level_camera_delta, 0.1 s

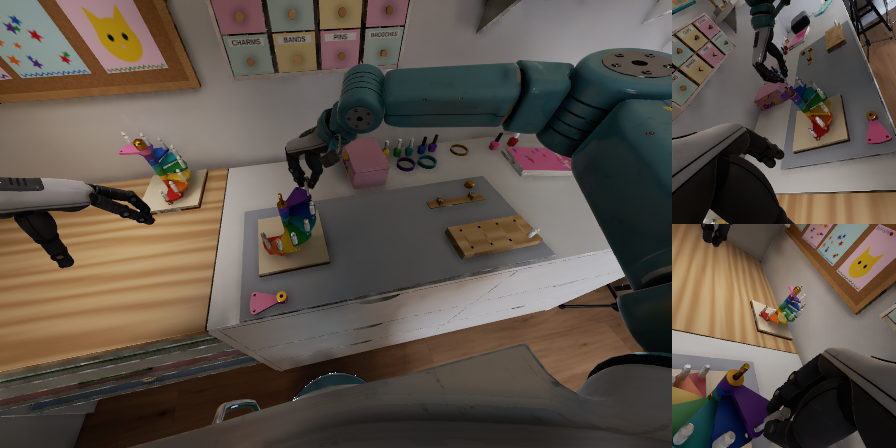R -65 340 387, -4 100 0, -84 -3 54, 5, tips 15 36 124, 24 56 126, 6 55 125. L -371 306 212, 0 100 0, -68 0 -73, 96, tips 15 12 123, 21 -106 124, 4 -106 125. Base. Head -12 52. Camera 537, 0 79 62, 100 0 0

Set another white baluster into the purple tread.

R500506500500500501495t501503499i499498499m500499499 L500500500 B500500500 E500500
